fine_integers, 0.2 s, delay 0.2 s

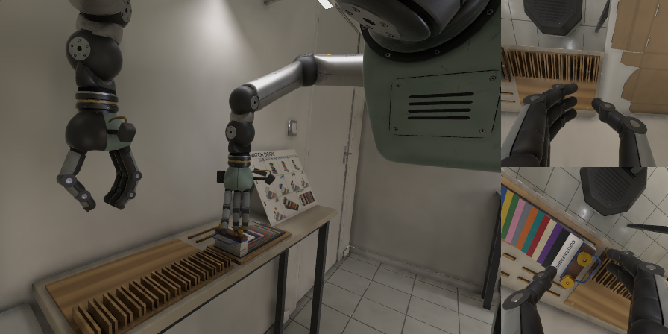R 461 11 929, -1 0 -100, -62 78 1, 77, tips 0 -53 145, 23 42 147, 0 42 147, -23 103 129. L 484 335 1040, -1 0 -100, -1 100 0, 21, tips 0 20 144, 23 -19 147, 0 -19 147, -23 -18 146. Base. Camera 28 496 1166, 63 -77 -14, -77 -64 5
46116,1113,92878,10304,-29567,-48,7664,0,-5274,14526,2303,4156,14662,0,4160,14689,-2303,10284,12899,48440,33464,104000,200,-31340,67,2142,0,2016,14436,2303,-1922,14658,0,-1896,14665,-2303,-1846,14622,0,0,0

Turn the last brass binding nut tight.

45704,1442,92901,20174,-23980,-70,4697,0,-3811,14505,2303,2608,14664,0,2641,14691,-2303,10218,12955,48438,33438,104014,197,-31342,61,2158,0,2025,14431,2303,-1929,14653,0,-1903,14660,-2303,-1807,14615,0,3,2
